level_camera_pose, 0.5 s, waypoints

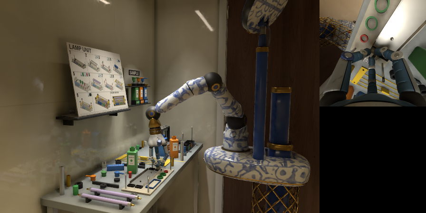R 0 387 1219, 13 99 -9, -93 15 34, 11, tips 0 -13 146, 12 5 145, -13 4 145. Base. Camera 430, 0 8 100, 100 0 0
R500597555513599491407515534011t500500500i500500500m500500500 B500500500

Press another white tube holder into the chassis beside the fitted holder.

R500584567512599494421513560028t500492500i507505501m493506501
